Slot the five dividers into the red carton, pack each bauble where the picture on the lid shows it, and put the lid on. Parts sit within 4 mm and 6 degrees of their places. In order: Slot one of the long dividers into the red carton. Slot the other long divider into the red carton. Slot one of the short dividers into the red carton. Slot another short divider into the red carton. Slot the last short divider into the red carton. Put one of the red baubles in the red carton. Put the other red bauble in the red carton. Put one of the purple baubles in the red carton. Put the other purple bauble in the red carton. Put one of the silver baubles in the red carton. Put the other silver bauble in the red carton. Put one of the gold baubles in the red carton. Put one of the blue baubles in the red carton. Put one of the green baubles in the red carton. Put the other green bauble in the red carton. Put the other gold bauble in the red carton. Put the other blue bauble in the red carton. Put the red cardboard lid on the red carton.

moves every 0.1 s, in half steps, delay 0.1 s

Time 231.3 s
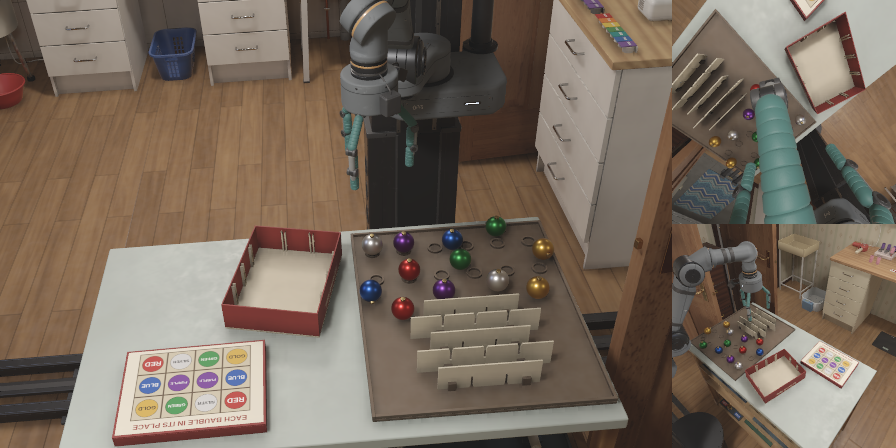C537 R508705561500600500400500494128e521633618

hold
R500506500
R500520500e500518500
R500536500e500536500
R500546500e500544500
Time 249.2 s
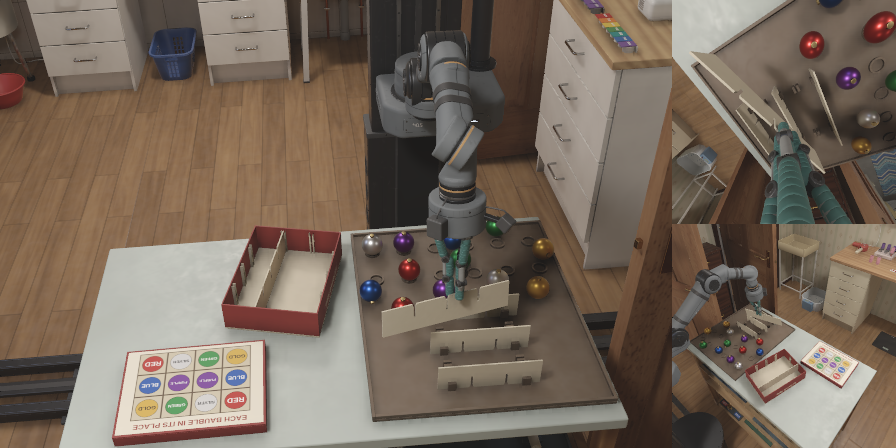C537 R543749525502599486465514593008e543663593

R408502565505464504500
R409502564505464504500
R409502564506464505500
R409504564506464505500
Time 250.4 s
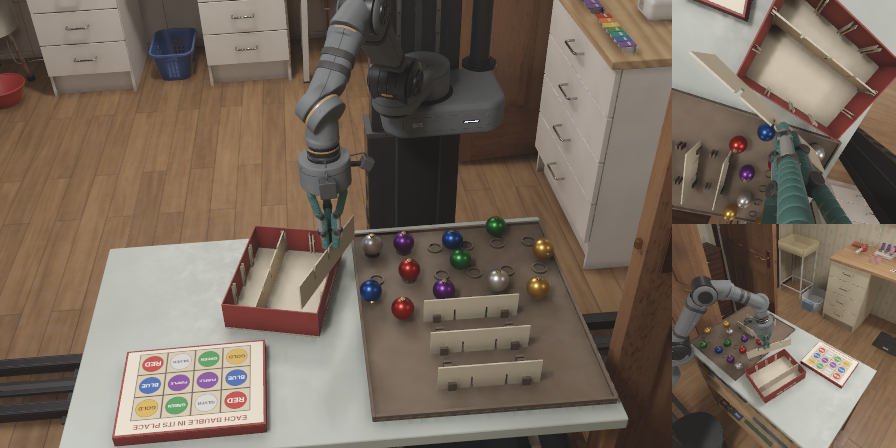C537 R484751566501600495408503539008e506650616

R441510541502476504500
R453508532502480504500
R469506521502486501500
R486504509
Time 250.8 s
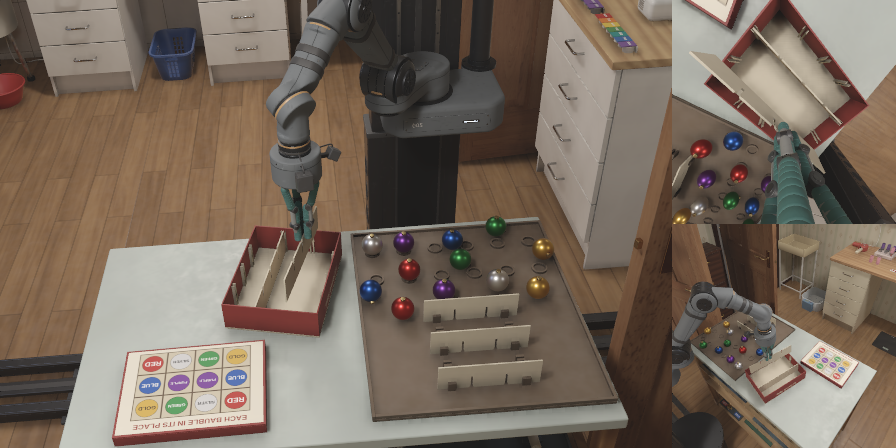C537 R470753576500600497402501521008e498650621

hold
hold
hold
hold
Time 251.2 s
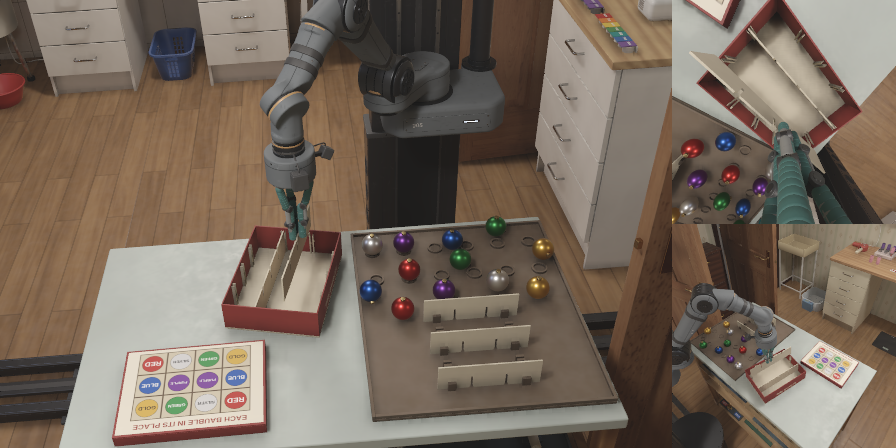C537 R469753577500600497402501518008e497650621

R499508502497500500500
R499518502
R499518502
R500516500498500499500
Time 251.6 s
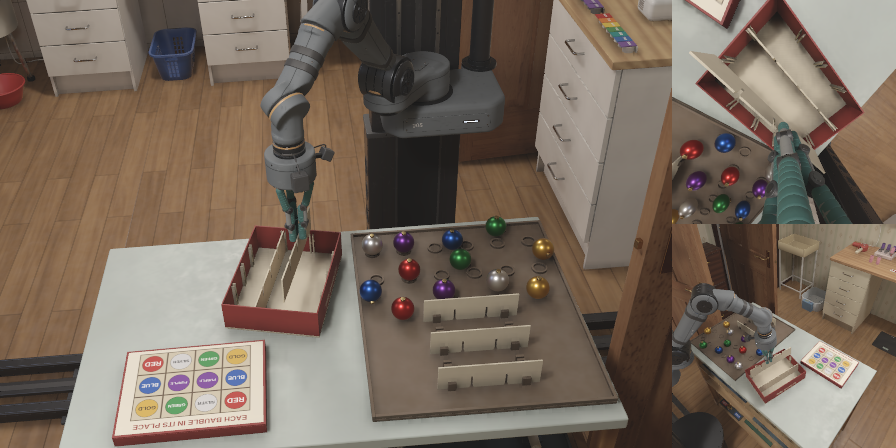C537 R469755577500600496402501518008e497650621

R502512501
R501510506
R500512503503500500500
R500514497506500499500
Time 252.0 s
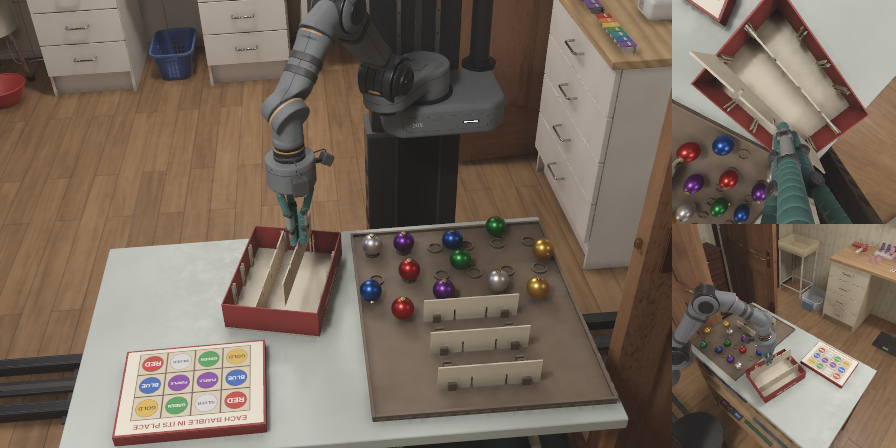C537 R469758578500600495402501518008e496651621

R501518496506500499500
R500524497504500501500
R498532499503500500500
R500540497
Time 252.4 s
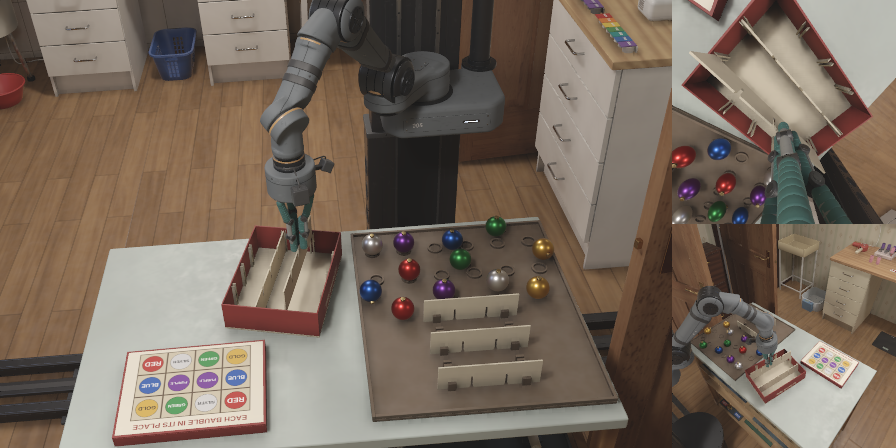C537 R469763577501600499402501518008e494655616

R498542499
R502540501
R502530501
R500522500
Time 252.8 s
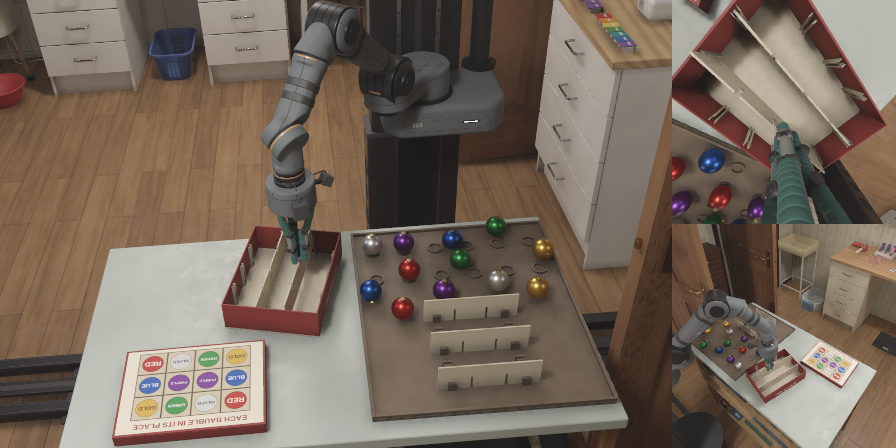C537 R468771577501600500402501518008e492658613

R500514500
R500508500
hold
hold
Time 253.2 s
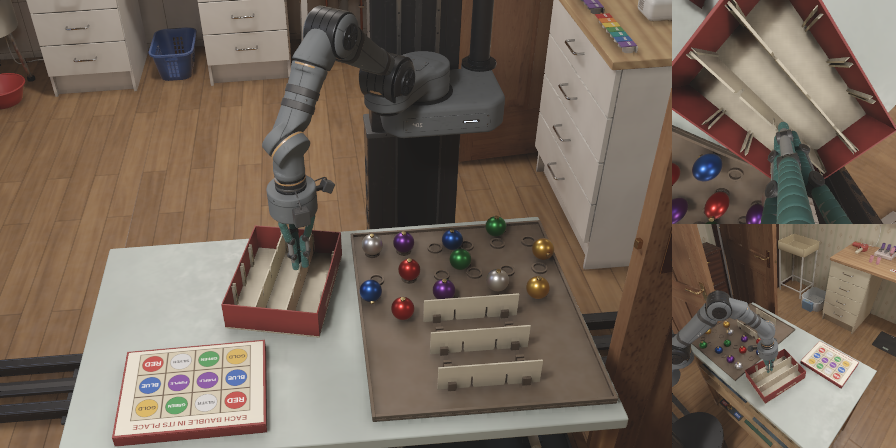C537 R469774577501600500402501518008e492660612

R500500500
hold
hold
hold
R500500500500500500520
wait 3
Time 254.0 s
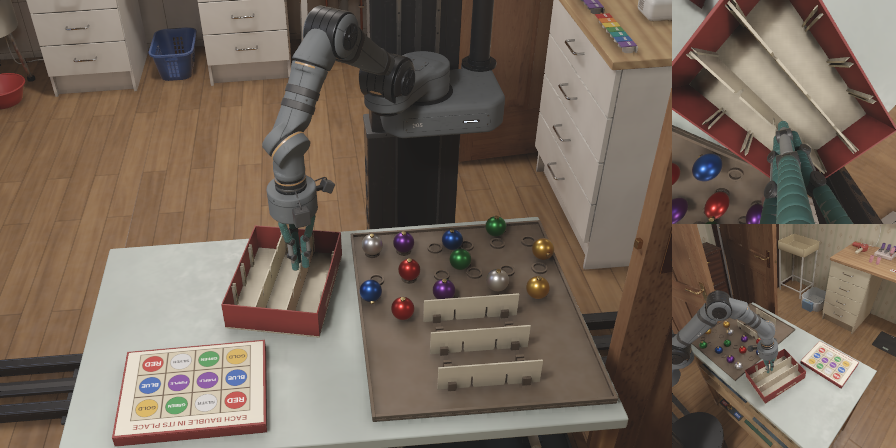C537 R469774577501600500402501518014e492660612

hold
hold
R500490500
R501466498
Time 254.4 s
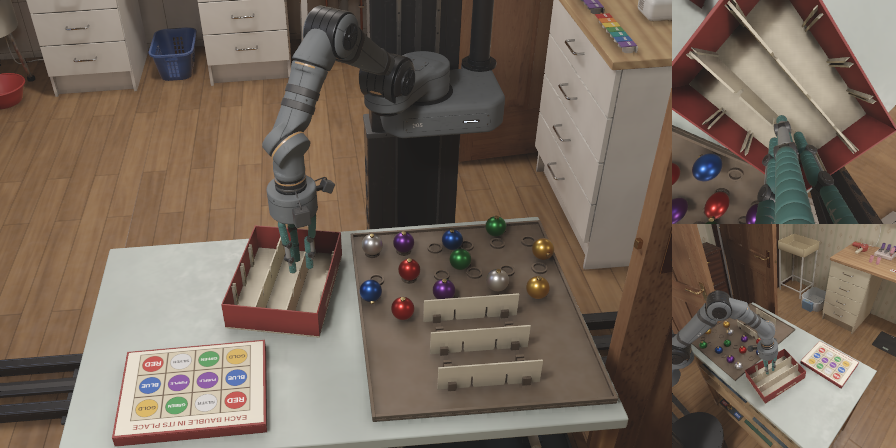C537 R469774577501600500402501518028e492660612

R514448495500506500500
R541450486500518500500
R565464477502528501500
R580480471503534500500
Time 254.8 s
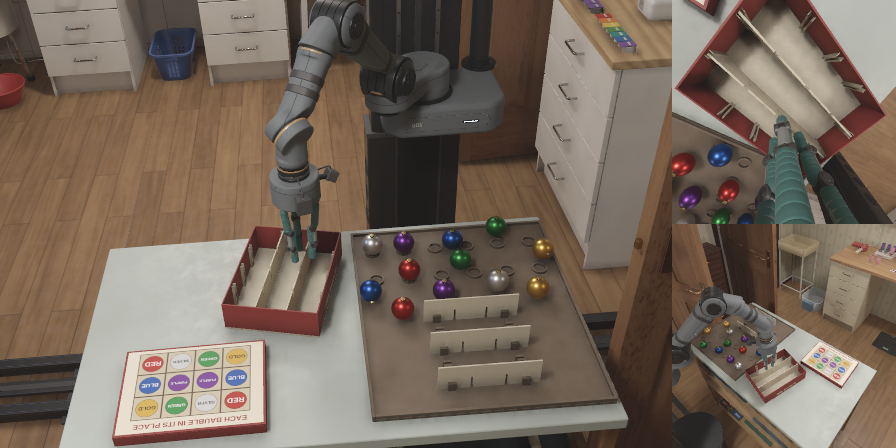C537 R472765576501600499403501524028e496655615

R584488469501538498500
R587492468500538500500
R589494469500538500500
R590498468500538500500
